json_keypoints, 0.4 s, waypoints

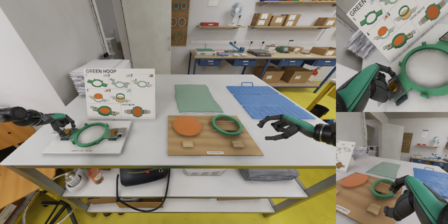R 433 -412 121, 21 58 -79, 97 0 26, 44, tips 15 17 124, 24 76 125, 6 76 125, -10 41 66, -21 39 60. L 508 516 43, 1 0 -100, -100 9 -1, 8, tips 0 -32 124, 30 -66 125, 6 -45 70, -10 -42 61, -22 -41 56. Base. Head 0 38. Camera 89 1 497, 78 0 -62, 0 -100 0
{"right": {"points": [408.3, -481.2, 215.7, 402.6, -412.0, 112.8, 464.3, -411.9, 129.2], "thumb": [14.9, 17.3, 124.2], "index": [23.9, 76.3, 125.2], "middle": [6.5, 76.0, 125.5], "ring": [-9.7, 40.5, 66.2], "little": [-21.4, 39.1, 59.7]}, "left": {"points": [506.9, 516.3, 163.4, 493.8, 517.6, 43.3, 522.0, 515.1, 43.5], "thumb": [-0.1, -32.2, 123.9], "index": [29.9, -66.5, 124.9], "middle": [6.3, -44.6, 70.0], "ring": [-10.1, -41.6, 61.4], "little": [-21.9, -40.8, 55.6]}, "base": [0.0, 0.0, 0.000], "head": [-0.001, 0.664]}

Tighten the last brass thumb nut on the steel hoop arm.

{"right": {"points": [407.4, -482.1, 215.7, 401.9, -413.1, 112.6, 463.6, -413.0, 129.1], "thumb": [14.2, 17.0, 124.2], "index": [23.7, 77.1, 125.4], "middle": [6.5, 75.9, 125.5], "ring": [-9.8, 40.5, 65.5], "little": [-20.9, 39.1, 59.0]}, "left": {"points": [505.7, 514.6, 163.4, 493.9, 516.6, 43.3, 520.5, 514.3, 43.6], "thumb": [17.5, -36.3, 122.1], "index": [15.9, -63.5, 123.9], "middle": [6.4, -44.6, 70.1], "ring": [-10.3, -41.7, 60.7], "little": [-21.5, -40.9, 55.6]}, "base": [-0.3, -0.5, 0.000]}
